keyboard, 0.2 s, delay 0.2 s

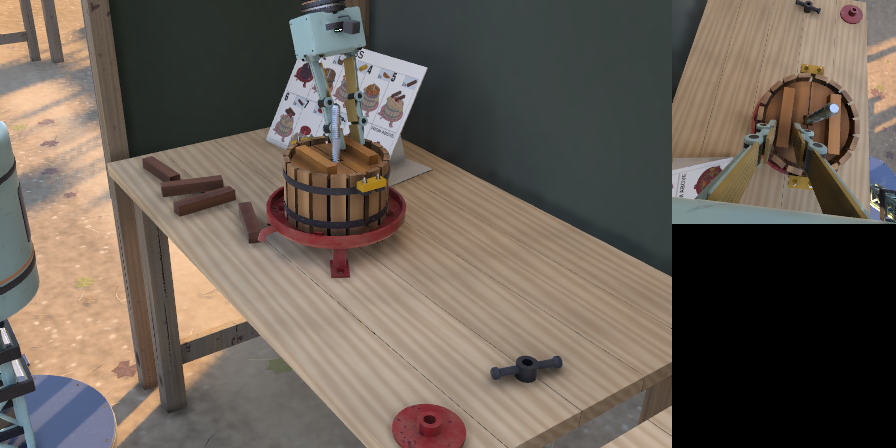R 23 567 1436, 19 94 -29, -84 0 -55, 32. Camera 1531, 0 47 88, 100 0 0

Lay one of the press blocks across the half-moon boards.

> a1 r12
